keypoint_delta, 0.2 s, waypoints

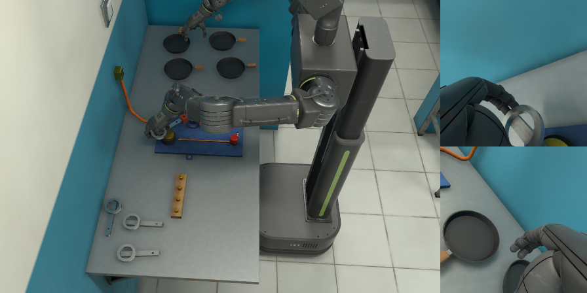R -107 1162 1443, 0 100 0, -98 0 -21, 68, tips 13 -1 105, 20 80 105, 5 80 105, -8 34 55, -18 33 50. L -226 1202 951, -1 100 5, 90 -1 43, 50, tips 12 -8 105, 20 -71 105, 6 -71 105, -9 -34 48, -18 -34 44. Base. Camera 1279, 0 81 59, 100 0 0

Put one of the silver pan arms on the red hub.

R500500500496500499505500501t500500500i500500500m500500500r500500500l500500500 L506499505487499494513499506t503472495i499516498m500512498r500500500l500500500 B500500500
